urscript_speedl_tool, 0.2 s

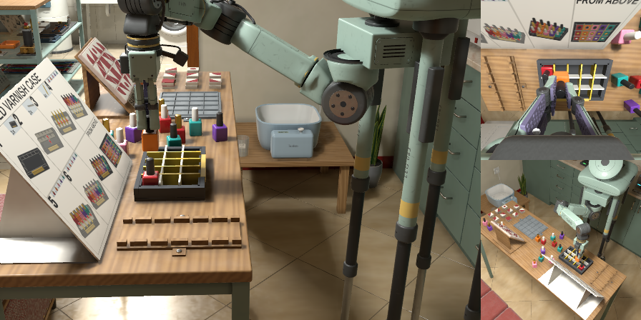R -185 405 1137, 1 100 0, -4 0 100, 15. Base. Camera 562, 0 40 92, 100 -1 0

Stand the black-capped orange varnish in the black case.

speedl(in_tool([0.001, 0.000, 0.087, -0.04, 0.00, 0.04]), a=5)
rq_move(240)
set_base([0.000, 0.000, 0.00])
